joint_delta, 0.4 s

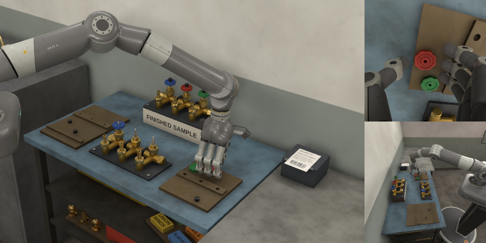R joints -19 72 -44 61 23 76 89, 761 -27 39, -4 -4 -100, -66 -75 6, 60, tips 0 -43 176, 30 40 178, 0 40 178, -30 40 178. Torso joints 810. Base. Camera 324 -1283 917, 22 85 -48, 97 -24 2

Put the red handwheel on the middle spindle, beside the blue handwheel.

R501506502498504492503494t500504500i500497500m500497500r500497500 B500500500
